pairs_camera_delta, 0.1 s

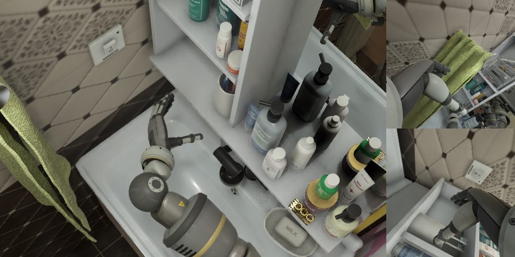R -21 -18 1123, 72 -42 56, -64 -71 29, 81, tips 13 -10 103, 18 89 104, 3 90 105, -11 90 102, -24 88 86. L -316 92 692, 86 -39 33, 50 78 -38, 81, tips 13 10 103, 18 -89 104, 3 -90 105, -11 -90 102, -24 -88 86. Camera 2186, 2 -39 -92

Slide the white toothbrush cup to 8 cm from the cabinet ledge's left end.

R: position x=+2 y=-2 z=+1 rotation rx=+0.0 ry=+0.8 rz=+1.8 | L: position x=+0 y=+0 z=+0
